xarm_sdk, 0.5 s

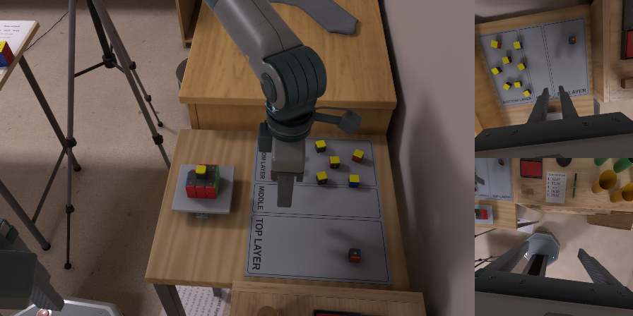R 423 -132 1196, 0 0 -100, 0 -100 0, 128. L 620 268 946, -1 0 -100, 7 -100 0, 26. Base. Camera 648 -197 1603, -14 62 -77, 98 17 -5
right.set_servo_cartesian([423.0, -131.5, 1196.1, 179.8, 0.1, 0.0])
right.set_gripper_position(850)
left.set_servo_cartesian([619.6, 267.9, 945.6, 179.9, 0.8, 4.0])
left.set_gripper_position(173)
base.move(0.0, 0.0, 0.0)

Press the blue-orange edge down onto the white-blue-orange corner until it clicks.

right.set_servo_cartesian([422.3, -131.9, 1196.2, 179.9, 0.1, 0.0])
left.set_servo_cartesian([755.8, 207.2, 913.0, 179.8, -0.1, 3.3])
